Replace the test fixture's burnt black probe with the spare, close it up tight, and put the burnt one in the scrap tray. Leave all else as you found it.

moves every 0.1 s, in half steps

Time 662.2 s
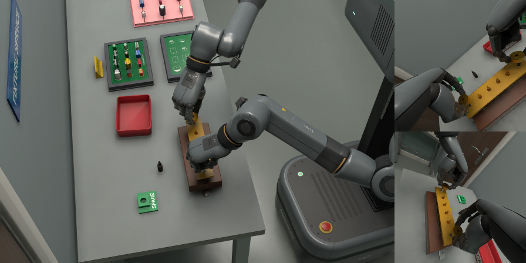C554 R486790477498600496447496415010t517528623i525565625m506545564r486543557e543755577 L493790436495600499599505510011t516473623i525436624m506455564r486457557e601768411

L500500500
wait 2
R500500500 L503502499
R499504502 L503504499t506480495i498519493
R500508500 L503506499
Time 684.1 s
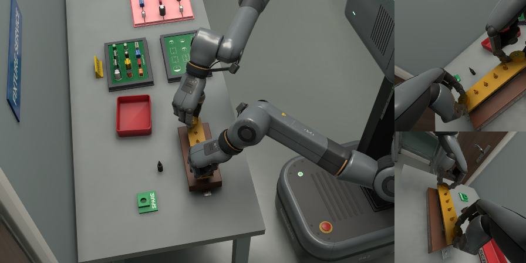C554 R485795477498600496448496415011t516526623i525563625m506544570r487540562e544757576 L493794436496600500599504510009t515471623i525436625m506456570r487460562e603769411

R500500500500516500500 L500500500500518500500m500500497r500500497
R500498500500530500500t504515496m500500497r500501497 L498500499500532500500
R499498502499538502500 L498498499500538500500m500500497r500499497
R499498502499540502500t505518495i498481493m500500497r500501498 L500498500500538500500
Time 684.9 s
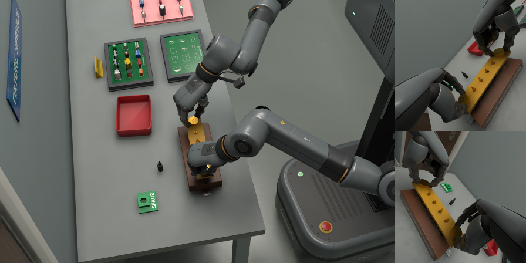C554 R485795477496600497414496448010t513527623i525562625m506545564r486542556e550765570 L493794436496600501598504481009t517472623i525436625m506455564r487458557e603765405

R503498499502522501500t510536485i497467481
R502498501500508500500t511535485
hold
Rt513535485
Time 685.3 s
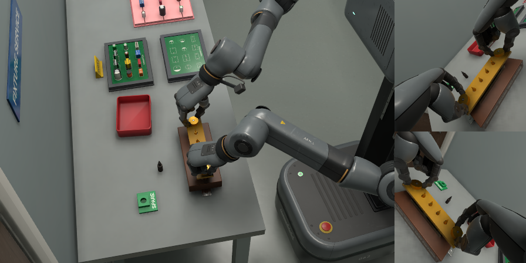C554 R485795477496600498410496457009t511528623i525561624m506545564r486543556e551766567 L493794436496600501598504482009t517472623i525436625m506455564r487458557e603765405

R500496500
hold
hold
Rt514535485 L501496503
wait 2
R502496501500514500500
R502496501500528500500t515535485
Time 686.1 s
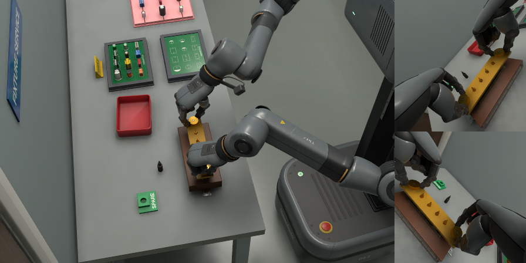C554 R485795477496600498407496463009t512527623i525561624m506545564r486543556e551767567 L493794436496600501598504482009t517472623i525436625m506455564r487458557e603765405

R502496501500534500500
R502496501499534502500
R503496499499534502500
R503496499500532500500
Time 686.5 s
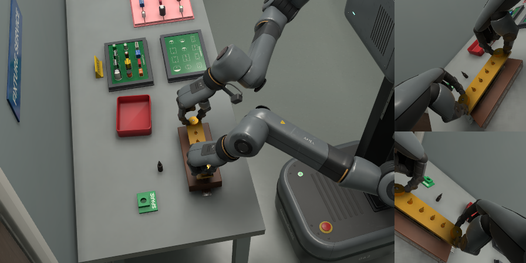C554 R485795478496600499401496484010t512527623i525561624m506545564r486543556e553769561 L493794436496600501598504482009t517472623i525436625m506455564r487458557e603765405

R503496499500520500500t515536484
Re495496496
hold
hold
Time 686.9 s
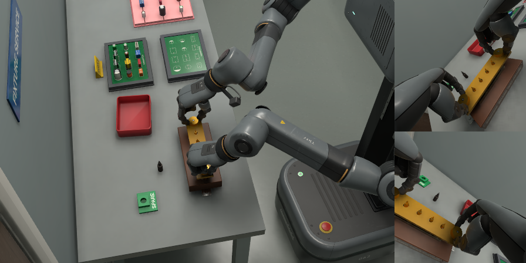C554 R486795478496600500400496492010t513527623i525561624m506545564r486543556e553769559 L493794436496600501598504482009t516472623i525436625m506455564r487458557e603765405

R501496498500500500500t513528490i498474488 Lt505472490i498529487r500499500
Rt505510498i499491497 Lt501490498i499510497
Rt500499500i500501500 Lt500501500i500499500r500501500
Rt500499500i500501500 Lt500501500i500499500r500501500
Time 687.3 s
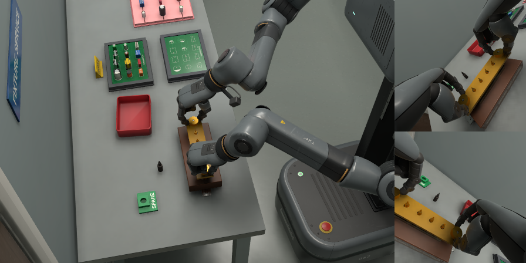C554 R486795478496600500400496492013t512525623i525563625m506545564r486543556e553769559 L493794437496600501598504481013t516474624i525435625m506455564r487458557e603765405

Rt500499500i500502500 L502498501500502500500t500501500i500498500
R501498503500502500500t501499500i500502500 L500498500t500501500i500498500
R501488503t502495500i501505500m500500502r500499502 L500490500t500505499i500495499m500500502r500500502
R498474499t503491500i501510500m500499505r500499505 L501476498t501511499i501490500m500501505r500501505
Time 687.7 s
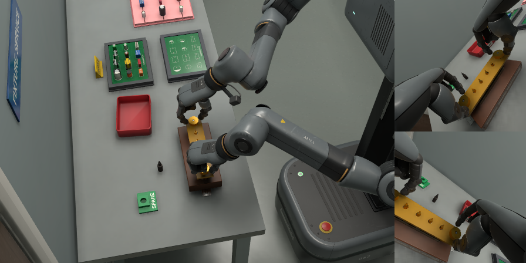C554 R486794478496600500400496493016t513523623i525566625m506545564r486542557e552769558 L493793437496600501598504480016t516476624i525432625m506455564r487458557e603765405

R489466488500496500500t503494500m500498507r500498506 L503456497t501512500i501489500m500502507r500502506
R478468471500492500500t503497500m500499507r500498506 L507440492t501507500m500501507r500501506
R460480450500488500500t502500500m500500506r500499505 L520436477t500503500m500500506r500500505
R443490432500482500500r500500504 L534438463
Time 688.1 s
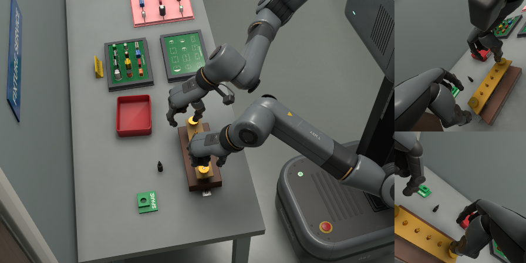C554 R479788470496600499401496485026t516517623i526574625m506544573r487540565e548765553 L496780434495600501598505480031t517487623i526421625m506457573r487460565e603762402

R435498423502478501500 L549450449
R435502423500476500500m500500501 L555462445
R440516429499478502500e466454446 L548472453
R447530440499480502500e465450459 L532482467
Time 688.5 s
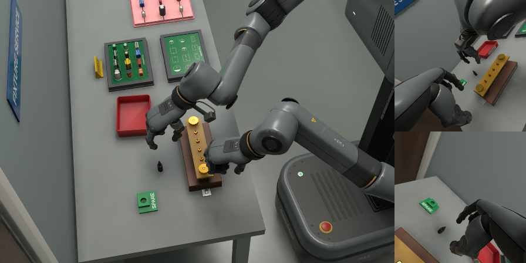C554 R466790453496600500405496469026t517517623i526575625m506544575r487540566e539755540 L507772423495600501598505480032t517487623i526421625m506456574r487460566e612759395

R462542462497482501500e479466476 L517490482
R481544483497486501500
R493530496
hold
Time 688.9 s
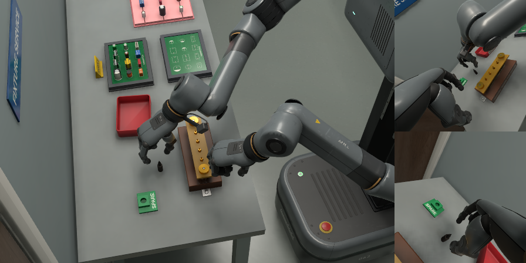C554 R462797450496600499408496462026t517517623i526575625m506544575r487540566e537751535 L508771422496600501598504480032t517487623i526421625m506456574r487460566e614759394

hold
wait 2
L500500500
hold
L501502498
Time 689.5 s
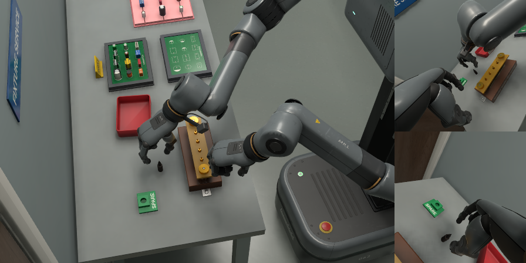C554 R462797450496600498408495462026t517517623i526575625m506544575r487540566e537751536 L508772422496600501598504480032t517487623i526421625m506456574r487460566e614759394

hold
hold
hold
R502512501t500505500i499496500
R504524499
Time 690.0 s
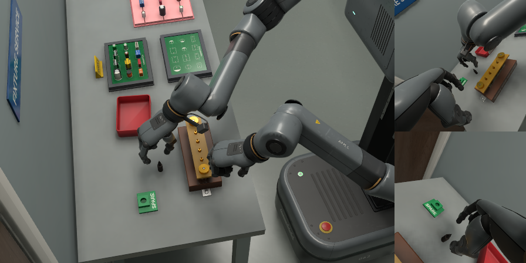C554 R462798450496600498408495462024t517518623i526574625m506544575r487540566e537751536 L508772421496600501598504480032t517487623i526421625m506456574r487460566e614759394

R505536498i499496500
R505540498t500503500i499496500
R503534499t500503500i499496500
R500524500t500503500i499496500
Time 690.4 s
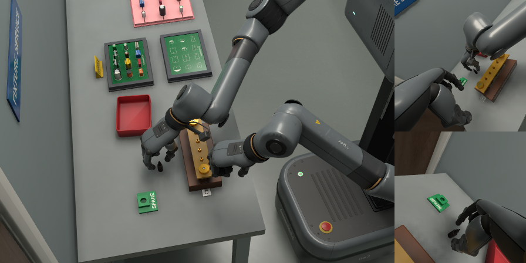C554 R463805449496600498408496462016t517523623i525568625m506544575r487540566e539753534 L508772421496600501598504480032t517487623i526421625m506456574r487460566e614759394

R500516500t500503500i499496500
R502514501t500503500i500496500
Rt500503500i500496500
R500502500t500504500i500495500
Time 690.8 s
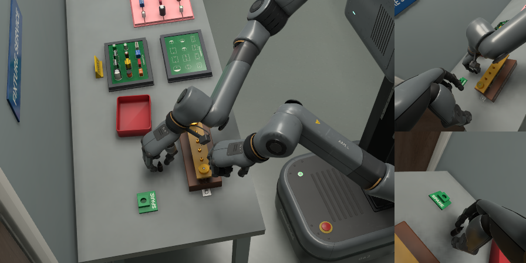C554 R463809449496600498408496462011t517526623i525563625m506544575r487540566e540754534 L508772421496600501598504480032t517487623i526421625m506456574r487460566e614759394

Rt500504500i500495500
Rt500504500i500495500
Rt500504500i500495500
Rt500504500i500495500
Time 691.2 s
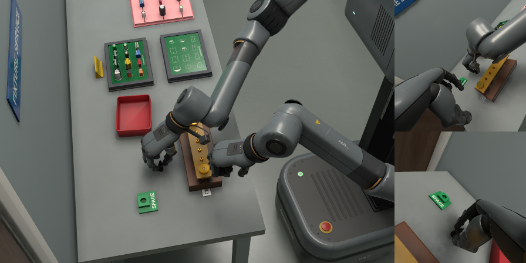C554 R463808449496600498408495462004t517530623i524558625m506544575r487540566e540754533 L508772421496600501598504480032t517487623i526421625m506456574r487460566e614759394

Rt500501500i500497499
Rt501507498i499492496m500500498r500500499
Rt502513496i499487494m500500497r500500497
Rt502515495i499486494m500500497
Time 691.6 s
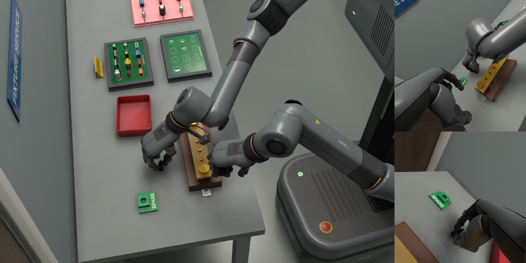C554 R463808449496600498408495462002t516532623i524556624m506544573r487540565e540754533 L508772421496600501598504480032t517487623i526421625m506456574r487460566e614759394

Rt503515495i499486494m500500497r500500497
Rm500500497r500500497
Rm500500497r500500497
Rm500500497r500500497
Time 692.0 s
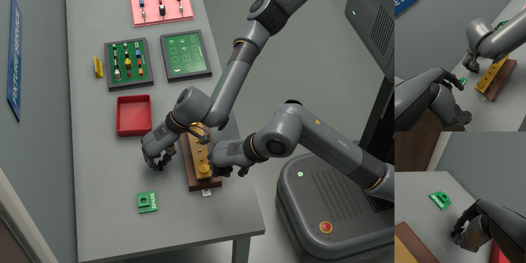C554 R463808449496600498408495462001t515533623i524556624m506544569r487540561e540754533 L508772421496600501598504480032t517487623i526421625m506456574r487460566e614759394

R500498500
R500484500t504514496m500500497r500501497
R499468502
R496448511m500500497
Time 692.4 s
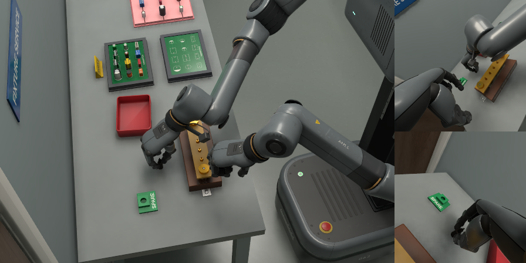C554 R463805449496600498408495462001t515533623i524556624m506544566r487541558e539753534 L508772421496600501598504480032t517487623i526421625m506456574r487460566e614759394

R490436524m500501498r500501499
R478448547e479490543
R468468569501500498500
R458486585
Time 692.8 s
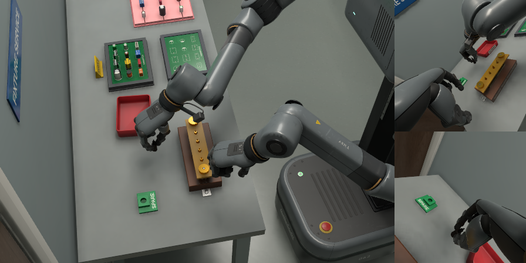C554 R459794459496600498408495462001t515533623i524556624m506545564r487542557e535752543 L508772421496600501598504480032t517487623i526421625m506456574r487460566e614759394

R456496591
R456502593
R456500591
R456504591
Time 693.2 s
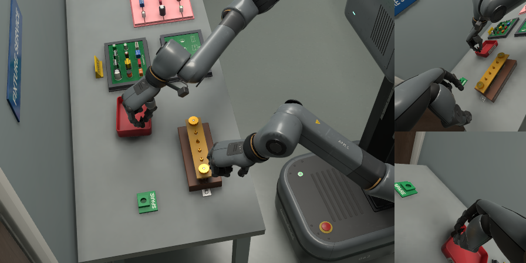C554 R450794476496600498408496462001t515533623i524556624m506545564r487542557e535752555 L508772421496600501598504480032t517487623i526421625m506456574r487460566e614759394

R458506585
R469518566
R479524542
R491518520
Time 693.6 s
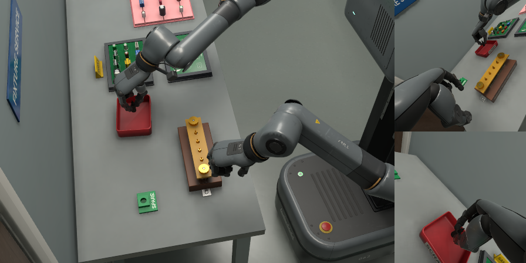C554 R442797493496600498408495462001t515533623i524556624m506545564r487542557e535752562 L508772422496600501598504480032t517487623i526421625m506456574r487460566e614759394

hold
Rt505514496r500501499
hold
hold
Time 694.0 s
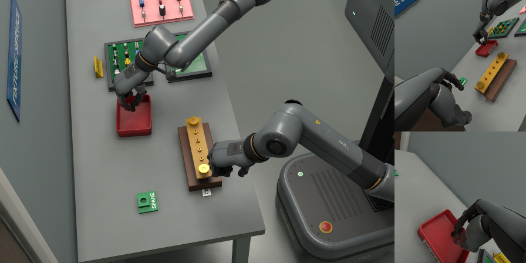C554 R442798494496600498408495462001t516532623i524556624m506545564r486543556e535752562 L508772421496600501598504480032t517487623i526421625m506456574r487460566e614759394

hold
hold
R501498498
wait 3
R502502501
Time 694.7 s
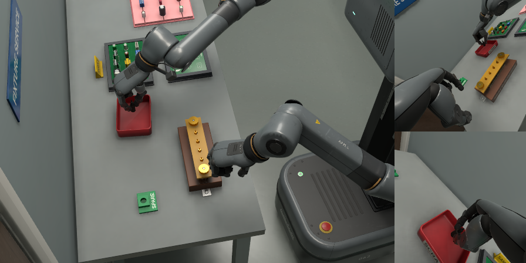C554 R442798494496600498408495462001t516532623i524556624m506545564r486543556e535752562 L508772421496600501598504480032t517487623i526421625m506456574r487460566e614759394

R502506501e497496503
R500510500
R499510502
R500512500
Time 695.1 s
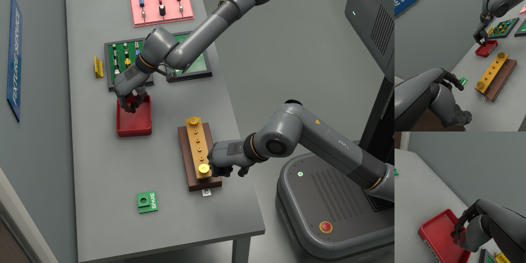C554 R442800494496600498408495462001t516532623i524556624m506545564r486543556e535751562 L508772421496600501598504480032t517487623i526421625m506456574r487460566e614759394

R500512500
R500512500
R502512501
R500512500
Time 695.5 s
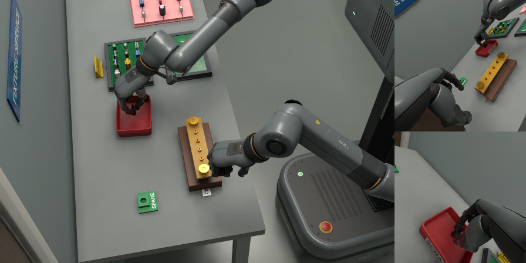C554 R442802494496600498408495462001t516532623i524556624m506545564r486543556e536752562 L508772421496600501598504480032t517487623i526421625m506456574r487460566e614759394

R500510500
R500510500
R500512500
R500512500
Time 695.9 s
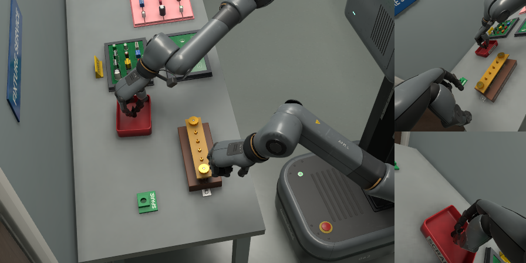C554 R442805494496600499408496462001t516532623i524556624m506545564r486543556e536753561 L508772421496600501598504480032t517487623i526421625m506456574r487460566e614759394

R500510500
R500510500
R500510500
R502510501
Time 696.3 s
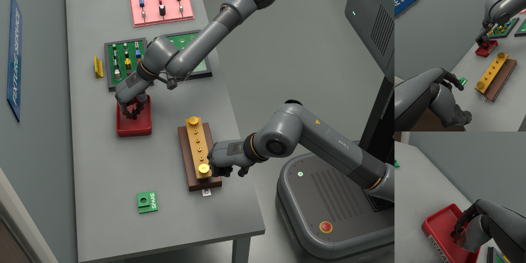C554 R442807494496600498408496462001t516532623i524556624m506545564r486543556e536753560 L508772421496600501598504480032t517487623i526421625m506456574r487460566e614759394

R502510501t505515495
R500500500
hold
hold
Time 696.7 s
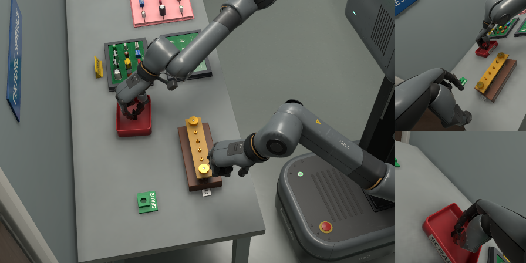C554 R442808494496600498408495462001t516533623i524556624m506545564r486543556e536753560 L508772421496600501598504480032t517487623i526421625m506456574r487460566e614759394

hold
hold
hold
R500500500500498500500t504513496i499487495
Rt502506499i499494498
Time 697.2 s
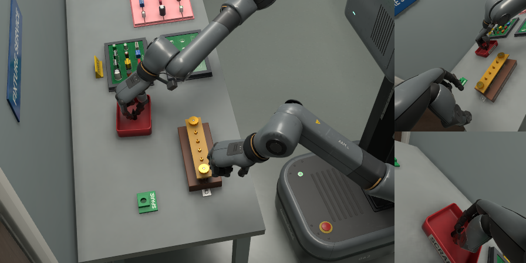C554 R442808494496600498408495461001t517533623i524556624m506545564r486543556e536753560 L508772421496600501598504480032t517487623i526421625m506456574r487460566e614759394

Rt500499500i500500499
Rt500499500i500501500
R500500500500502500500t500499500i500501500
R500498500t500498500i500502500
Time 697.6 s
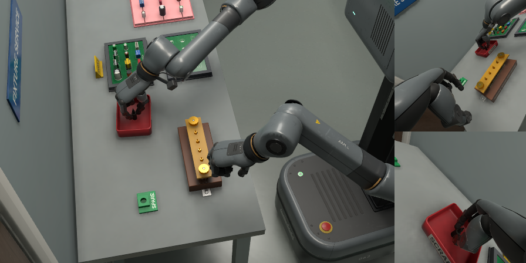C554 R442808494496600498408495462004t516531623i524558625m506545564r486543556e536753560 L508772421496600501598504480032t517487623i526421625m506456574r487460566e614759394

R502490501t500496500i500503500
R502476501t500490500i501512500m500499505r500498504
R500460500t500488500i501514500m500498507r500497506
R500444500t501492500i501511500m500499507r500498507
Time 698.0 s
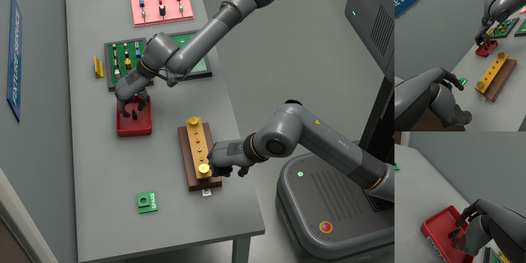C554 R442803494496600498408495462018t516522623i525568625m506543568r487541560e536752561 L508772421496600501598504480032t517487623i526421625m506456574r487460566e614759394

R502428501m500500506r500499506
R504416501m500501504r500500504
R519416506r500500503
R535422514
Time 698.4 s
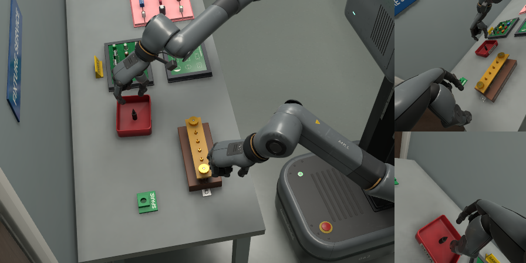C554 R444786494495600498408495462024t517518623i526574625m506544574r487540566e534749566 L508772421496600501598504480032t517487623i526421625m506456574r487460566e614759394

R552436522m500500501e509494549
R563448526
R557464524
R543478517
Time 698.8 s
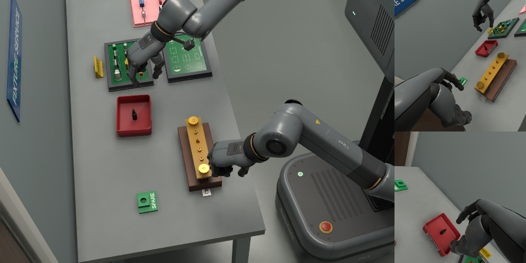C554 R455774499495600498408495462024t517518623i526574625m506544575r487540567e537749576 L508772422496600501598504480032t517487623i526421625m506456574r487460566e614759394

R523490508
hold
hold
hold
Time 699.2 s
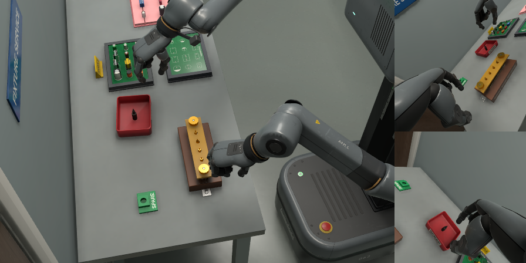C554 R458773500495600499408495462024t517518623i526574625m506544575r487540567e538749578 L508772421496600501598504480032t517487623i526421625m506456574r487460566e614759394

hold
hold
hold
hold
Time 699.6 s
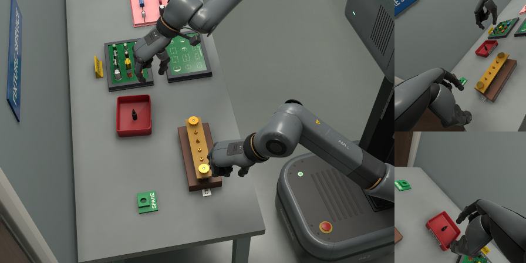C554 R458773500496600499408495462024t517518623i526574625m506544575r487540567e538749578 L508772421496600501598504480032t517487623i526421625m506456574r487460566e614759394

hold
hold
hold
hold
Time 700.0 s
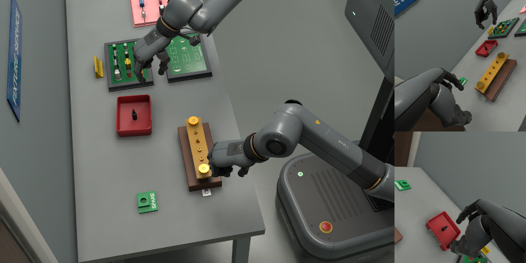C554 R458773500496600499408495462024t517518623i526574625m506544575r487540567e538749578 L508772421496600501598504480032t517487623i526421625m506456574r487460566e614759394

done
